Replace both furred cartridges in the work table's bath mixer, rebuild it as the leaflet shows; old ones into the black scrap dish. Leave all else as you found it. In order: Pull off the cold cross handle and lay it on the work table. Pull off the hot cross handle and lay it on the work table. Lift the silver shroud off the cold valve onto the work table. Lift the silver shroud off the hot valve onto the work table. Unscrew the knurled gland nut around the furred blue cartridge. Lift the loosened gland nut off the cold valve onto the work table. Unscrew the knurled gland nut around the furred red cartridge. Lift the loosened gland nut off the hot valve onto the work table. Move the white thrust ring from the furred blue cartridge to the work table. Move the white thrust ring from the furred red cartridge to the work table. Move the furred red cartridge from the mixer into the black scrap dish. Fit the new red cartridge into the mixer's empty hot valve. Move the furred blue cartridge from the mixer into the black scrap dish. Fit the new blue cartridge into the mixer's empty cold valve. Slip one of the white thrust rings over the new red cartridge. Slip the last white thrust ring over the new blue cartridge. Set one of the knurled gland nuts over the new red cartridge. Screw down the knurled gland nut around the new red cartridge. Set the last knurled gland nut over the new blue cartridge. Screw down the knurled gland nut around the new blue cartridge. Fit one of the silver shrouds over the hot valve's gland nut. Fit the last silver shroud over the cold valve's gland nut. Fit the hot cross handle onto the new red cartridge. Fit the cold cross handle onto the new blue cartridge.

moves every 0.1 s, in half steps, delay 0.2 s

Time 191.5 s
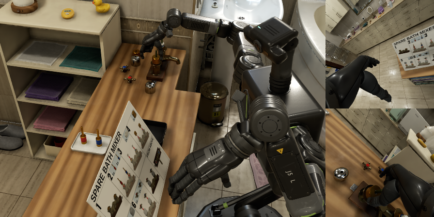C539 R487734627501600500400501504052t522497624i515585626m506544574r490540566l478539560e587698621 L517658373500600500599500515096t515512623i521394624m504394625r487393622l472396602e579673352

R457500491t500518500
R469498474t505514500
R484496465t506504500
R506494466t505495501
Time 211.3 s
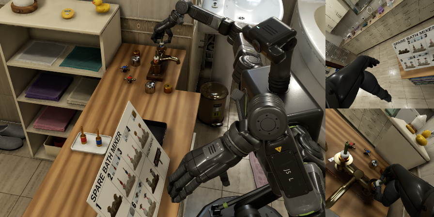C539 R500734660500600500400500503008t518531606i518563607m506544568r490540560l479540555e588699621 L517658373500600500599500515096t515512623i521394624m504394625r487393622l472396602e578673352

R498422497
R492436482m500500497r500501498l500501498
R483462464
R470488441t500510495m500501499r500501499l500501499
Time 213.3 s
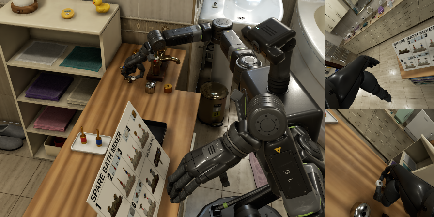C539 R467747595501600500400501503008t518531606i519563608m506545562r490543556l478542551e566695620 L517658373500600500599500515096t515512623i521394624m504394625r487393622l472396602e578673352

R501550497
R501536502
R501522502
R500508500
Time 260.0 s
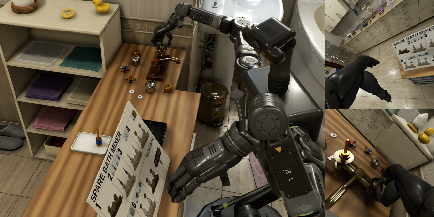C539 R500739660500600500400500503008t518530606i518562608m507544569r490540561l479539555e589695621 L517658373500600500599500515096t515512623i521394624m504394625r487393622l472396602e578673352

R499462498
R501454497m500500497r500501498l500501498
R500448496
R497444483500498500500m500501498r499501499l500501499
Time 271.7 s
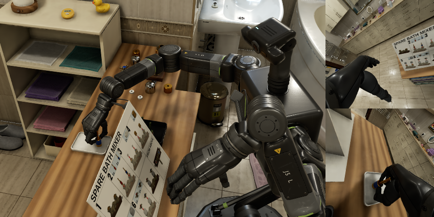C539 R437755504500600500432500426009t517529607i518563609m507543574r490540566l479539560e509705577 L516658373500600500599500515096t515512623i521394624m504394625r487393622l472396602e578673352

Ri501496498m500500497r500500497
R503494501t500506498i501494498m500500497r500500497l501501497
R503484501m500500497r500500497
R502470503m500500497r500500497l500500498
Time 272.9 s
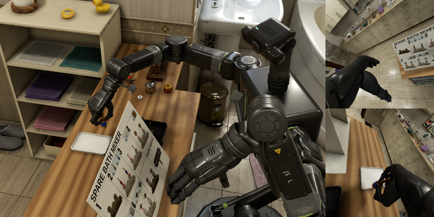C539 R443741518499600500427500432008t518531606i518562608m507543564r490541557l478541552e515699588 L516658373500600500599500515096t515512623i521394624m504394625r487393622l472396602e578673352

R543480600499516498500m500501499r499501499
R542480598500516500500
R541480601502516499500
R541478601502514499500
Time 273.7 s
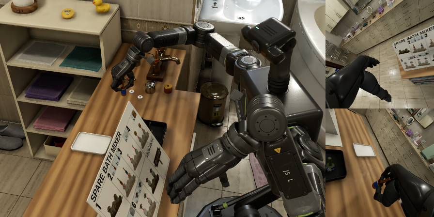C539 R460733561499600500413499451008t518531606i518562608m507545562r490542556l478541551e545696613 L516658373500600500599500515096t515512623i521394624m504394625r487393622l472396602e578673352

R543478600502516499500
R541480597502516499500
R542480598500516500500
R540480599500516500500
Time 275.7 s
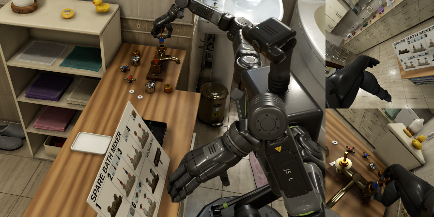C539 R500728660500600499400500502008t518531606i518562608m507545562r490542556l478541551e587694621 L517658374500600500599500515096t515512623i521394624m504394625r487393622l472396602e578673352

hold
hold
hold
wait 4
R497496495
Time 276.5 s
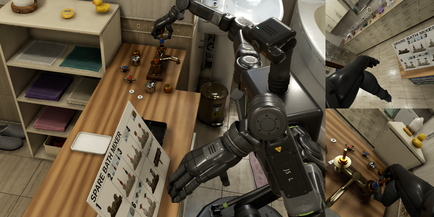C539 R500729660500600500400500503008t518531606i518562608m507545562r490542556l478541551e588694621 L517658373500600500599500515096t515512623i521394624m504394625r487393622l472396602e578673352

hold
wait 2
R501498497
R501502497
R501506497
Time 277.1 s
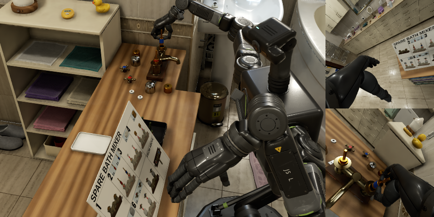C539 R500729660500600500400500503008t518531606i518562608m507545562r490542556l478541551e588694621 L517658373500600500599500515096t515512623i521394624m504394625r487393622l472396602e578673352

R501508497
R499508498
R499506498
R498504497
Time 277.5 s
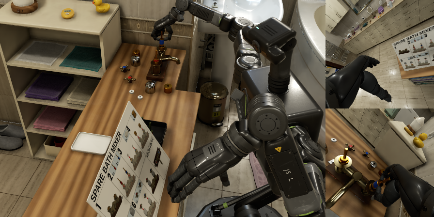C539 R500731660500600500400500503008t518531606i518562608m507545562r490542556l478541551e588694621 L517658373500600500599500515096t515512623i521394624m504394625r487393622l472396602e578673352

R501502497
R501504497
R499508498
R499496498
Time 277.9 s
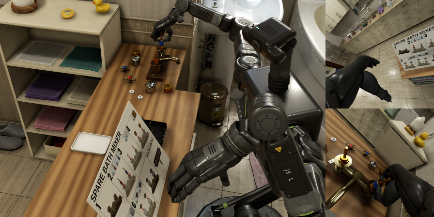C539 R500732660500600500400500503008t518531606i518562608m507545562r490542556l478541551e589694621 L517658373500600500599500515096t515512623i521394624m504394625r487393622l472396602e578673352

hold
hold
hold
hold
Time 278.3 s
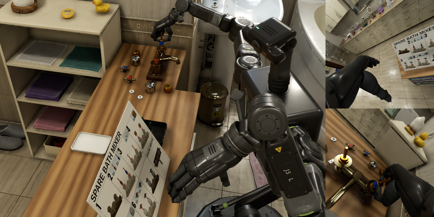C539 R500732660500600500400500503008t518531606i518562608m507545562r490542556l478541551e589694621 L517658373500600500599500515096t515512623i521394624m504394625r487393622l472396602e578673352

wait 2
R500498500
R498500501
R497500499
R497498495
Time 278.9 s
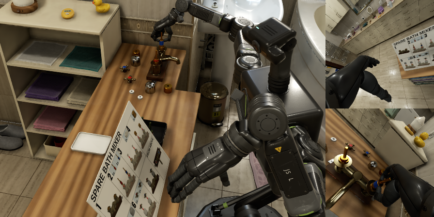C539 R500732660500600500400500503008t518531606i518563608m507545562r490542556l478541551e589694621 L517658373500600500599500515096t515512623i521394624m504394625r487393622l472396602e578673352

hold
R501500495
hold
R505498497
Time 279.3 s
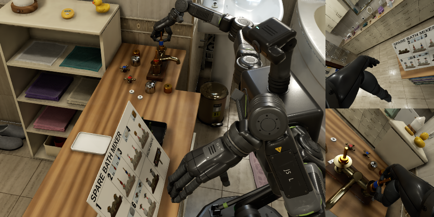C539 R500732660500600500400500503008t518531606i518562608m507545562r490542556l478541551e588694621 L517658373500600500599500515096t515512623i521394624m504394625r487393622l472396602e578673352

R504498500
R504500502
R499500503
R498498504
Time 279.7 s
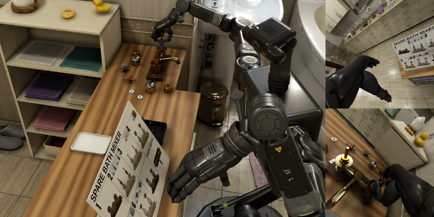C539 R500732659500600500400500503008t518531606i518563608m507545562r490542556l478541551e589694621 L517658373500600500599500515096t515512623i521394624m504394625r487393622l472396602e578673352

R497498502
R496500500
R498500497
R499500494
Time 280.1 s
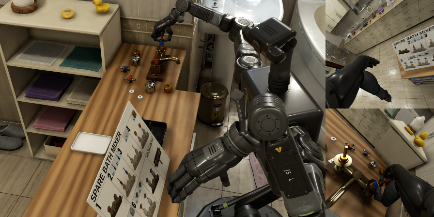C539 R500732660500600500400500503008t518531606i518562608m507545562r490542556l478541551e589694621 L517658373500600500599500515096t515512623i521394624m504394625r487393622l472396602e578673352

R500502496
R499504498
R499508498
R499498498
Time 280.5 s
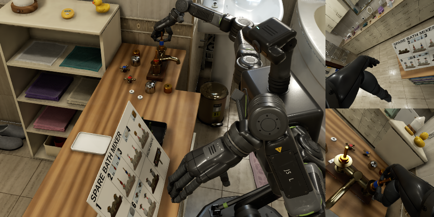C539 R500732660500600500400500503008t518531606i518562608m507545562r490542556l478541551e589694621 L517658373500600500599500515096t515512623i521394624m504394625r487393622l472396602e578673352

hold
hold
hold
hold
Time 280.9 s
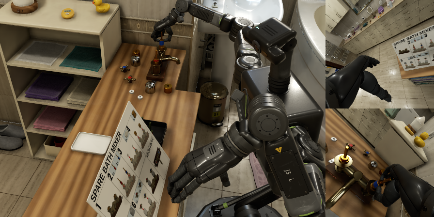C539 R500733660500600500400500503008t518531606i518563608m507545562r490542556l478541551e589694621 L517658373500600500599500515096t515512623i521394624m504394625r487393622l472396602e578673352

R499498498
R499496498
R499490498
R499486498
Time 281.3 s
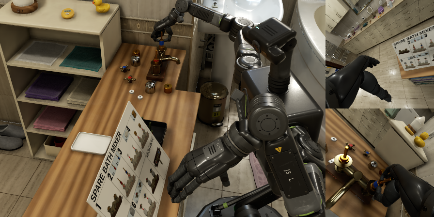C539 R500732660500600500400500503008t518531606i518563608m507545562r490542556l478541551e589694621 L517658373500600500599500515096t515512623i521394624m504394625r487393622l472396602e578673352

R499484498
R499486498
hold
hold
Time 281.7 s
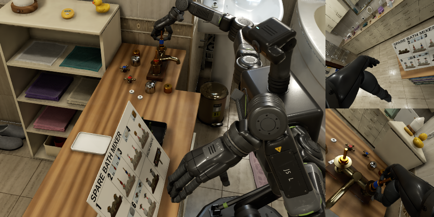C539 R500730660500600500400500503008t518531606i518563608m507545562r490542556l478541551e588694621 L517658373500600500599500515096t515512623i521394624m504394625r487393622l472396602e578673352

R501498497
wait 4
R502500499
R502502499
R502506499
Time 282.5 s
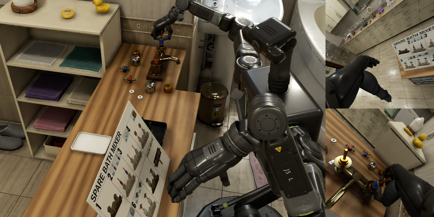C539 R500730660500600500400500503008t518531606i518563608m507545562r490542556l478541551e588694621 L517658373500600500599500515096t515512623i521394624m504394625r487393622l472396602e578673352

R500506500
R500504500
R499504498
R501504497
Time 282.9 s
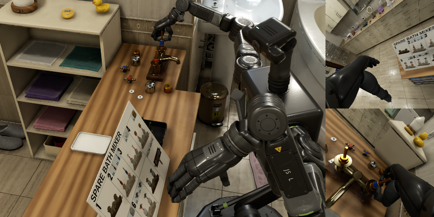C539 R500732660500600500400500503008t518531606i518563608m507545562r490542556l478541551e589694621 L517658373500600500599500515096t515512623i521394624m504394625r487393622l472396602e578673352

R501504497
R499506498
R499508498
R499508498
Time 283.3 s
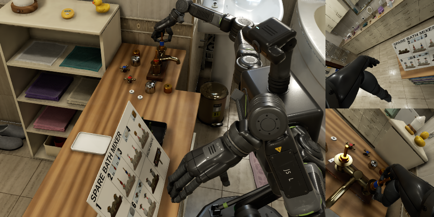C539 R500733660500600500400500503008t518531606i518563608m507545562r490542556l478541551e589694621 L517658373500600500599500515096t515512623i521394624m504394625r487393622l472396602e578673352

R501508497
R501508497
R499510498
R499510498
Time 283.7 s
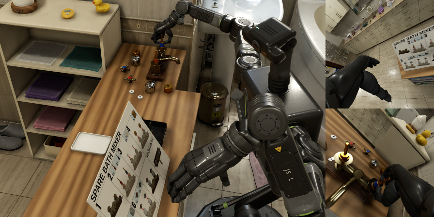C539 R501736660500600500400500503008t518531606i518563608m507545562r490542556l478541551e589694621 L517658373500600500599500515096t515512623i521394624m504394625r487393622l472396602e578673352

R498508497
R500508496
R499506498
R499496498
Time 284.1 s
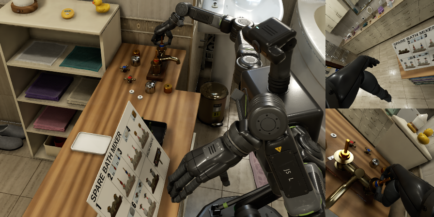C539 R500738660500600500400500503008t517531606i518563608m507545562r490542556l478541551e589694621 L517658374500600500599500515096t515512623i521394624m504394625r487393622l472396602e578673352

hold
hold
hold
hold
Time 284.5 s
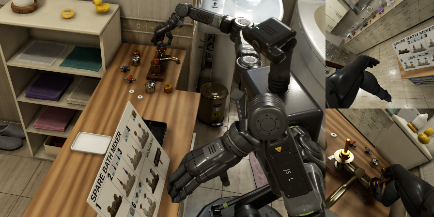C539 R500739660500600500400500503008t517531606i518563608m507545562r490542556l478541551e590695621 L517658373500600500599500515096t515512623i521394624m504394625r487393622l472396602e578673352

hold
Rt499505498i501494498r500501500
Rt500502499i501497499
Rt500499500i500501500r500499500
Rr500499500
Rt500498500i499502500
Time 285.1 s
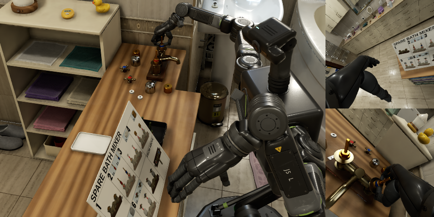C539 R500738660500600500400500503009t517531606i518563608m507545562r490543556l478541551e590695621 L517658373500600500599500515096t515512623i521394624m504394625r487393622l472396602e578673352

Rt500497500i499502499
Rt500495499i500505499m500500501
Rt499493501i499507499m500499505r500498503l501498502
Rt500496500m500499506r500499506l500498505
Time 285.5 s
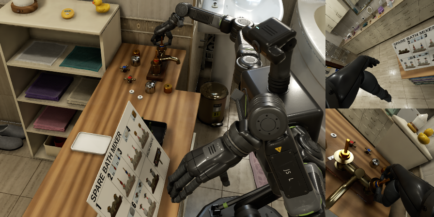C539 R500738660500600500400500503013t517527607i517566608m507545562r490542556l478541551e589695621 L517658373500600500599500515096t515512623i521394624m504394625r487393622l472396602e578673352

Ri500502500m500500506r500499505
Rm500500506l500500502
Rm500499505r500500502l501500502
Rr500500502
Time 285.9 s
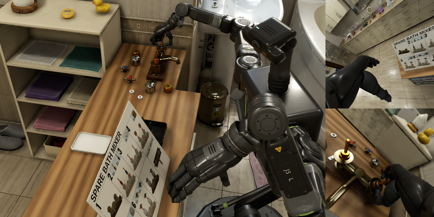C539 R500738660500600500400500503021t517522606i517572607m507544569r490540562l478539556e589694621 L517658373500600500599500515096t515512623i521394624m504394625r487393622l472396602e578673352

R501488497m500500502r500500502
R501476497r500500502l500500502
R499452498r500500502
R498432497r500500502l500500502
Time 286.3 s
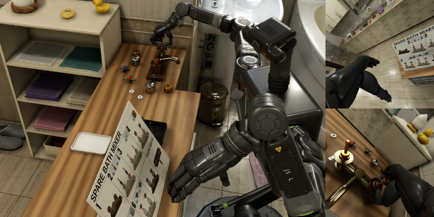C539 R500737660500600500400500503020t517522606i517571607m507544574r490540564l479539557e590694621 L517658373500600500599500515096t515512623i521394624m504394625r487393622l472396602e578673352

R494434482
R488450465
R480468440
R473482416
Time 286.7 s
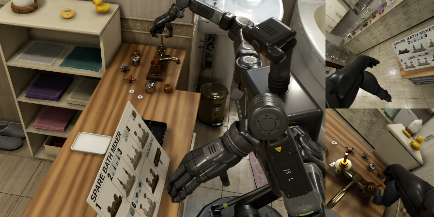C539 R500725658500600500400500503020t517522606i517571607m507544574r490540566l478539560e588693621 L517658373500600500599500515096t515512623i521394624m504394625r487393622l472396602e578673352

R468488403
R468490398
R465492395e489502502
R465498395
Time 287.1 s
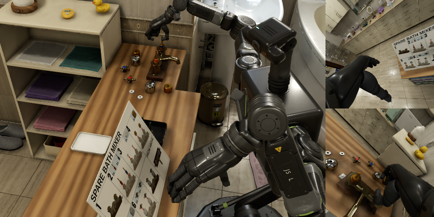C539 R494722641500600501400500503020t517522606i517571607m507544574r490540566l478539560e590692620 L517658373500600500599500515096t515512623i521394624m504394625r487393622l472396602e578673352

R466514397
R468530403
R470542406
R470550411
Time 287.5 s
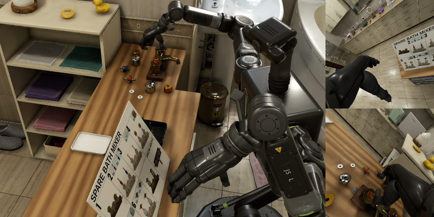C539 R487723619500600501400500503020t517522606i517571607m507544574r490540566l478539560e588692621 L517658373500600500599500515096t515512623i521394624m504394625r487393622l472396602e578673352

R470554411
R472554410
R472552414
R473554416
